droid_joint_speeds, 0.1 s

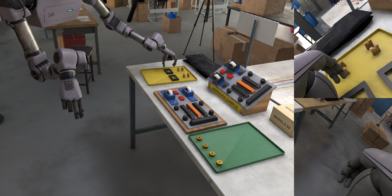R joints 2 -8 118 -29 -88 28, 443 -300 214, 0 0 -100, 79 -61 0, 29, tips 15 25 124, 22 69 125, 5 69 125, -11 40 66, -27 38 60. L joints -13 47 75 18 -41 55, 370 674 64, 0 0 -100, -68 -73 0, 60, tips 15 -9 124, 24 -84 125, 5 -84 126, -11 -40 66, -27 -38 59. Torso joints 597. Base. Camera 1100 -874 773, -44 74 -50, 86 52 2

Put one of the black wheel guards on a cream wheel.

[0.00, -0.03, 0.00, -0.02, 0.01, 0.00, 0.70, 0.000, 0.000, 0.000, 0.000, 0.000, 0.000, 0.000, 0.000, 0.000, 0.000, 0.000, 0.000, 0.000, 0.000, 0.000, 0.21, -0.23, -0.38, -0.11, 0.20, -0.20, 0.37, 0.000, 0.000, 0.000, 0.000, 0.000, 0.000, 0.000, 0.000, 0.000, 0.000, 0.000, 0.000, 0.000, 0.000, 0.000, 0.001, 0.000, 0.000, 0.00]
